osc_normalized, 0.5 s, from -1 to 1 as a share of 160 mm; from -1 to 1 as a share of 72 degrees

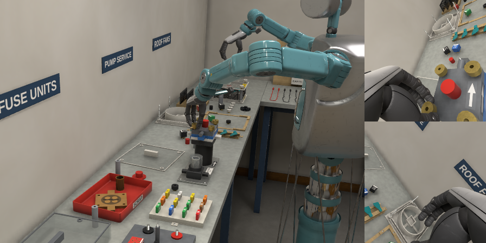R 473 -340 345, 1 0 -100, 97 26 0, 36, tips 14 21 124, 24 72 125, 6 73 125. L 515 198 178, -1 1 -100, -75 66 2, 16, tips 16 -32 124, 23 -62 125, 6 -64 125. Base. Camera 190 1695 699, 23 -92 -32, -97 -26 4

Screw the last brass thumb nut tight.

[0.000, 0.000, 0.000, 0.000, 0.000, 0.000, 0.25, 0.000, 0.000, 0.000, 0.000, 0.000, 0.000, 0.000, 0.000, 0.000, 0.003, 0.005, -0.003, -0.004, 0.004, -0.525, 0.98, 0.000, 0.000, 0.000, 0.000, 0.000, 0.000, 0.000, 0.000, 0.000, 0.000, 0.000, 0.000]
